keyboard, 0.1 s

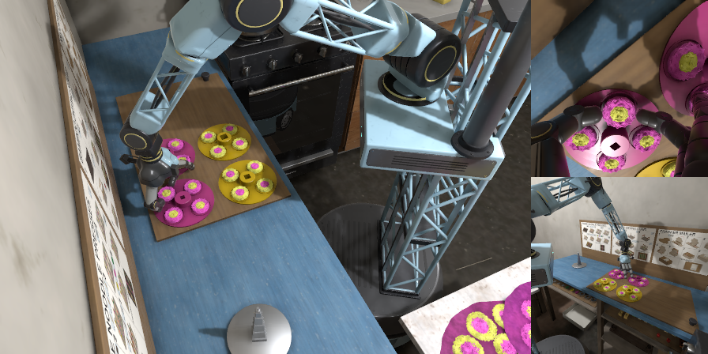R -300 922 755, 2 100 8, 30 -9 95, 48, tips 0 -37 160, 30 113 166, 0 35 161, -30 112 166. Base. Camera 947, -1 75 66, 100 1 0

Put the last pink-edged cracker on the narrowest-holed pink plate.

> a1 r1 z2 thumb 0 0 1 middle 0 0 1
